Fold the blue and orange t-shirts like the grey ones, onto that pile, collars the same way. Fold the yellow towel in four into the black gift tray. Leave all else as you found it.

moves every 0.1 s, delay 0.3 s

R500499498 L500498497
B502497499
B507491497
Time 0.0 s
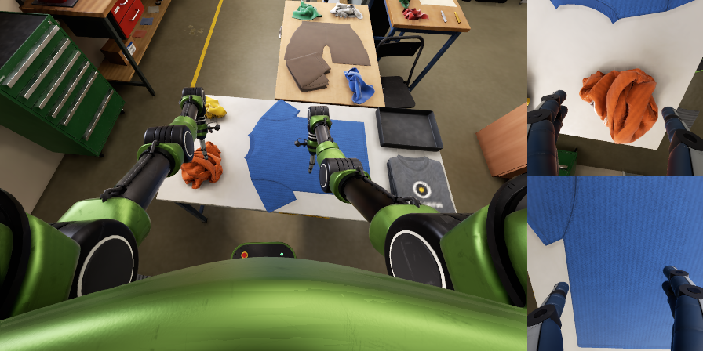C566 R556719371500600500497500600126t500425646i512574647m488574647e555633307 L432707383500600500502500400126t500575645i512426647m488426647e438614322 E499566

B513482495
B519473493
B525464490
B530457488
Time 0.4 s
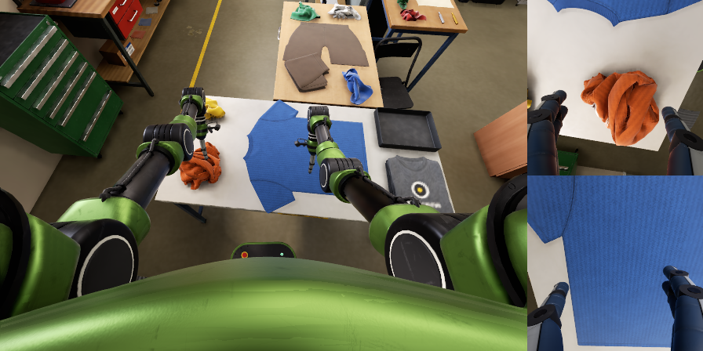C566 R557719372501600500497500600126t500425646i512574647m488574647e556633308 L433707384500600500502500400126t500575645i512426647m488426647e439614323 E499566

B533452486
B535449485
B537447485
B537446485
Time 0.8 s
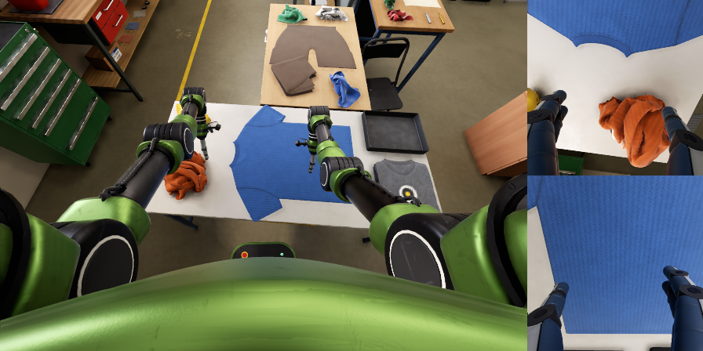C566 R556719371500600500497500600126t500425646i512574647m488574647e556632308 L433707383500600500502500400126t500575645i512426647m488426647e439613323 E499566

B536447485
B534450485
B531455486
B527461488
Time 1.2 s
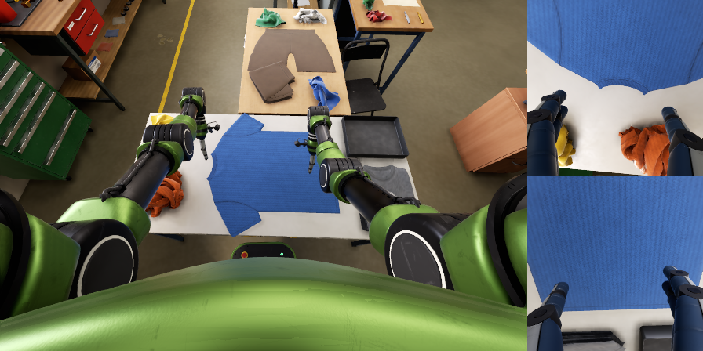C566 R556719371500600500497500600126t500425646i512574647m488574647e555633307 L432707383500600500502500400126t500575645i512426647m488426647e438613322 E499566

B523468491
B517476493
B511485496
B504494498
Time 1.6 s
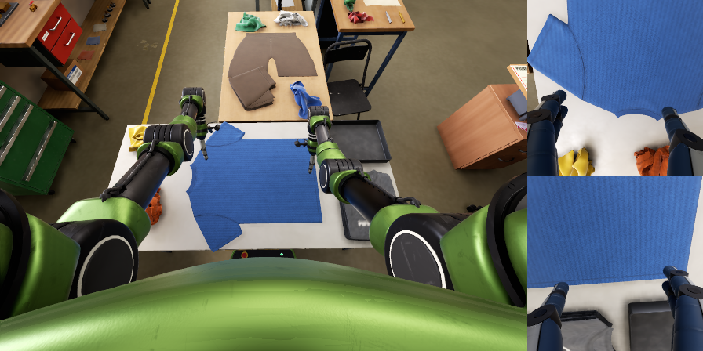C567 R555720370500600500497500600126t500425646i512574647m488574647e551633304 L431707382500600499502499400126t500575645i512426647m488426647e434614319 E499566

hold
hold
hold
hold
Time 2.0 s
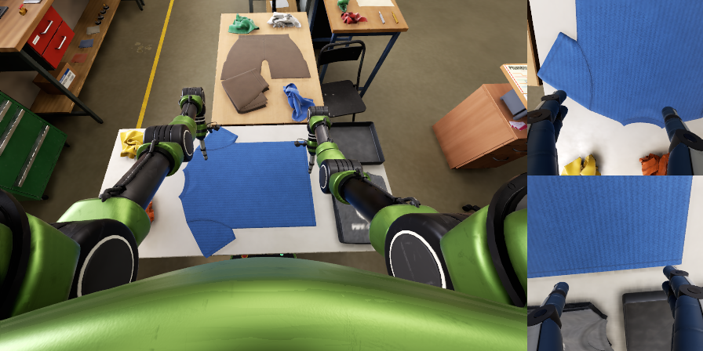C567 R555719370500600500497500600126t500425646i512574647m488574647e554633306 L431707382500600500502500400126t500575645i512426647m488426647e437614321 E499566

hold
hold
hold
hold
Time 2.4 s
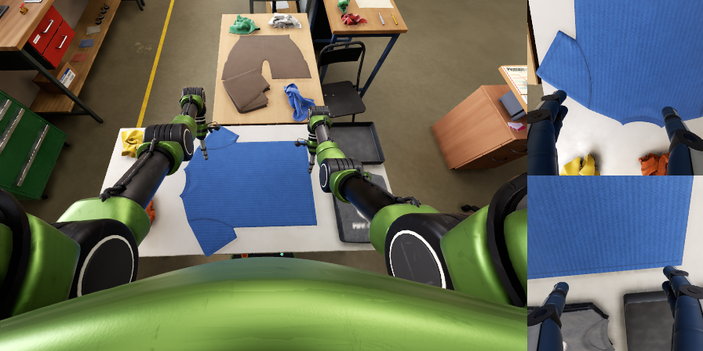C566 R556719371501600500497500600126t500425646i512574647m488574647e556633308 L433707383500600500502500400126t500575645i512426647m488426647e439613323 E499566

hold
hold
hold
hold
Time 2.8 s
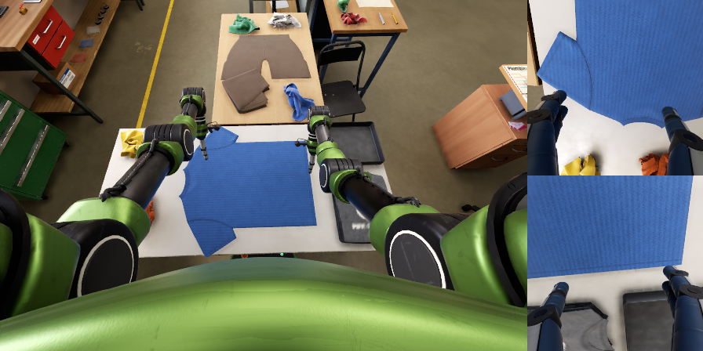C566 R556719371500600500497500600126t500425646i512574647m488574647e555633307 L432707383500600500502500400126t500575645i512426647m488426647e438613322 E499566

R501500498503507501500t500504500i500496500m500496500 L501499496503506500500t500496500i500504500m500504500
R500500496506514501500t500512500i500488500m500488500 L501499494506513501500t500488500i500512500m500512500
R500500493508519501500 L500501490508518501500t500488500i500512500m500512500
R500499491508521502500t500511499i500490499m500490499 L500501488509520502500t500489500i500511500m500511500
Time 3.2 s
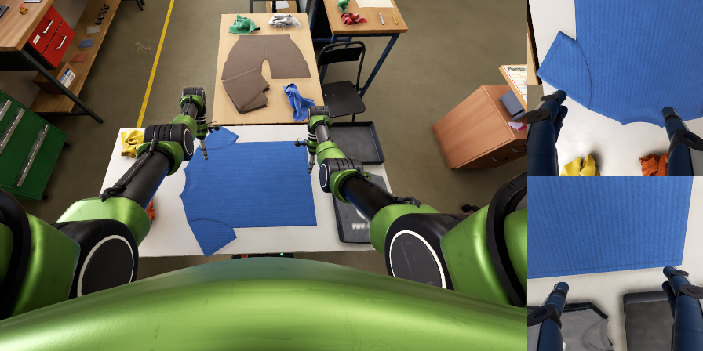C566 R556719371500600500498500600126t500425646i512573647m488573647e555632307 L432707383500600500502500400126t500575645i512426647m488426647e438613322 E499566

R500500490508522502500t500511499i500489499m500489499 L500503486509520502500t500489500i500511500m500511500
R501502490507522503500t500511500i500489500m500489500 L501504483508521502500t500489500i500511500m500511500
R501503489507521503500t500512500i500488500m500488500 L501504481507521503500t500489500i500511500m500511500
R501504487506521504500t500513500i500487500m500487500 L501504478506521504500t500489500i500511500m500511500
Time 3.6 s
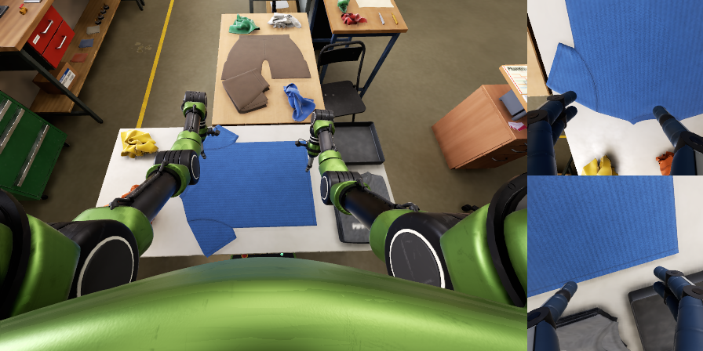C566 R556719370500600508519492598103t500439646i512559647m488559647e556638300 L432707381500600509482508402103t500561646i512441647m488441647e440627311 E499566

R500504485506521504500t500512500i500488500m500488500 L501505476505520504500t500489500i500511500m500511500
R500504483505521504500t500512500i500488500m500488500 L501506473505520504500t500489500i500511500m500511500
R500504482504521504500i500494500m500494500 L501507471504520504500t500500499i500501500m500501500
R500505481504521505500t500502500 L501509470504520504500t500491499i500507499m500507499
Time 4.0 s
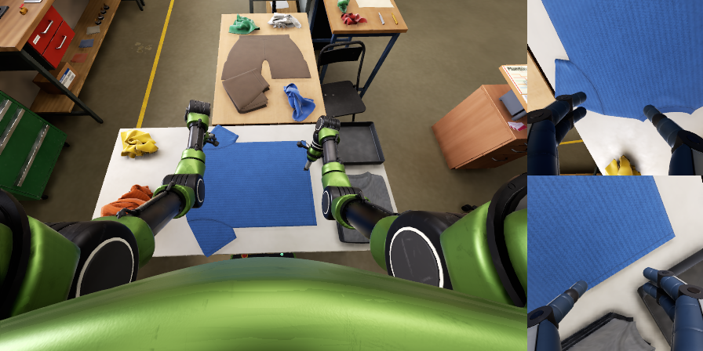C566 R556721366499599516543486589073t500455645i512544646m488544646e558644290 L432709375500599517459515410076t500547646i512454647m488454647e442638297 E499566

R501506480503521505500t500507499i500494500m500494500 L501509469503520505500t500496500i500504500m500504500
R501506479503521505500t500518496i500486498m500486498 L501510467503520505500t500495500i500505500m500505500
R501506478502521505500t500505500i500496500m500496500 L501510465502520505500t500491498i500508499m500508499
R501506477502521505500t500495501i500503500m500503500 L501510463502520505500t500480495i500516497m500516497
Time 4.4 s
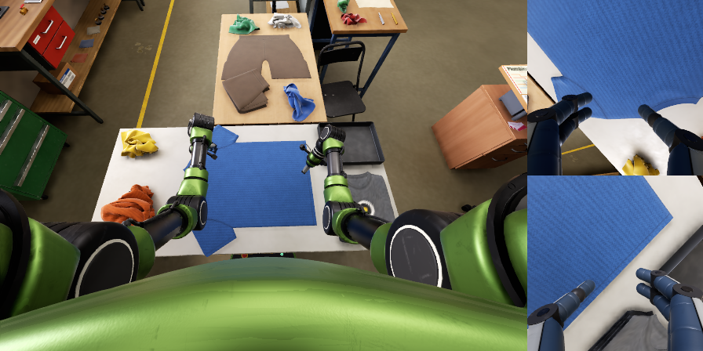C566 R556722361499598521564484576056t500463645i512537647m488537647e558648279 L433712367500598521439517423059t500538645i512462647m488462647e444646284 E499566

R500507477501521505500t500490502 L501511462501520505500t500501500i500499500m500499500
R500507477500521505500 L501511461500520505500i500495501m500495501
R500507476500521505500 L501512461500520505500
R501507476499521505500 L501512460499520505500
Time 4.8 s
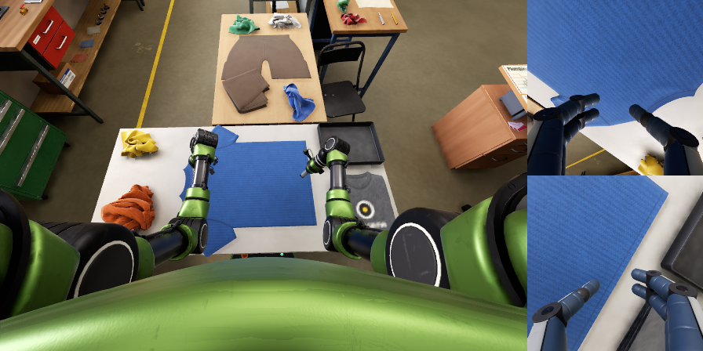C566 R556725354499597524583487555048t500467645i512533646m488533646e558652266 L433715354500597524420514442034t500524643i512474645m488474645e445652264 E499566

R501508475499521505500 L501512459499520505500
R501508475499521505500 L501512458499520505500
R500508474498521505500 L502513458498520505500
R500508473498521505500 L501513457498520505500
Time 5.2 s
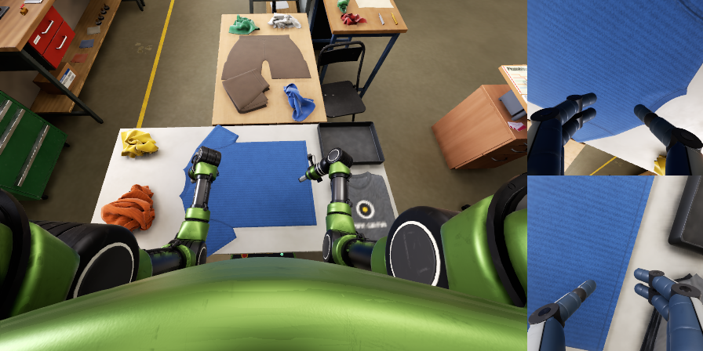C566 R556727347500597523593492536052t500465646i512534646m488534646e557653259 L433719343500597523409509459052t500535645i512466647m488466647e445654253 E499566

R501507474497521505500 L501512458497520504500
R501508474497521504500 L501512458497520504500
R501508475497521504500 L501513458497521504500
R500508474496521504500 L501513458496521504500
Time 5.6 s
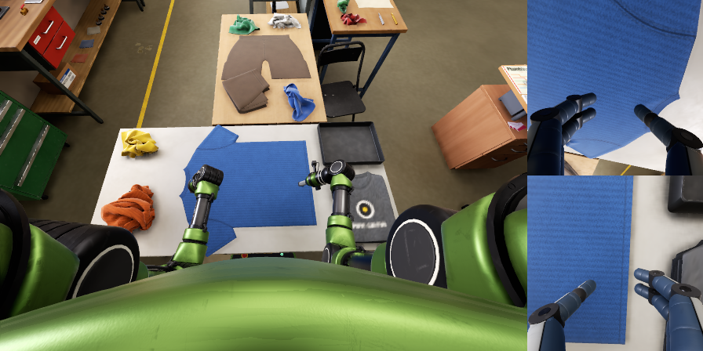C566 R557730339499598521599498513052t500465646i512534646m488534646e555654249 L434723329499598521402503481052t500535645i512466647m488466647e443653238 E499566

R500508474496521504500 L501513458496521503500
R501507475496521503500 L501512459496520503500
R501507476496521503500 L501512459496520503500
R501507476496521503500 L502511461496520503500
